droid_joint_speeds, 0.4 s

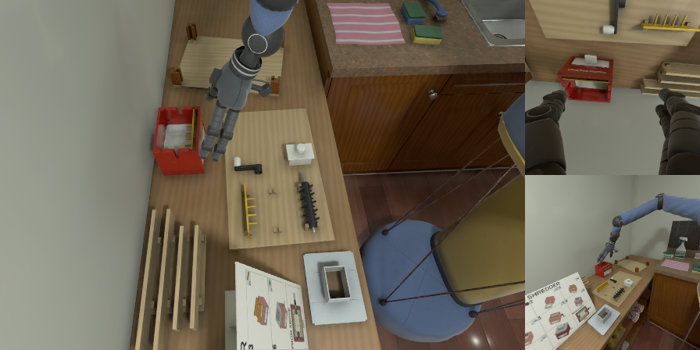R joints 115 40 -124 110 -58 -14 68, 856 -247 245, 46 -2 -89, 3 100 -1, 152, tips 0 -90 177, 15 89 178, -15 89 178. Torso joints 748. Base. Camera 802 262 843, -8 -50 -86, -99 12 2

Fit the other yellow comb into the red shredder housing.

[0.01, -0.10, -0.16, 0.32, 0.20, -0.56, -1.57, 0.00, 0.000, -0.001, -0.003, 0.000, 0.000, 0.000, 0.000, 0.000, 0.000, 0.003, 0.000, 0.000, 0.000]
